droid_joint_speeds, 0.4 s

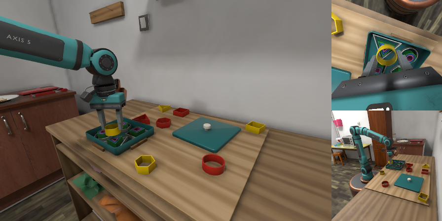R joints 2 -10 119 0 71 -38, 535 -15 94, 0 -1 -100, -60 80 -1, 54. Base. Camera 304 -543 340, 65 68 -34, 71 -70 -5

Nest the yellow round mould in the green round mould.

[-0.33, 0.03, 0.02, 0.00, -0.04, 0.33, 0.53, 0.000, 0.000, 0.000]
